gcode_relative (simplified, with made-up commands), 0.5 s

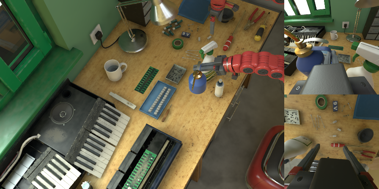R 679 -181 181, 0 0 -100, 0 -100 0, 80. L 641 108 221, 87 28 -40, 30 -95 -1, 3. Camera 269 875 1527, 34 -36 -87, -85 -52 -12

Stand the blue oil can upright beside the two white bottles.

T1 G91 G1 X0.1 Y0.8 Z0.1
T2 G91 G1 X29.4 Y16.2 Z-45.1 A-0.6 B0.0 C-19.4 S0.0
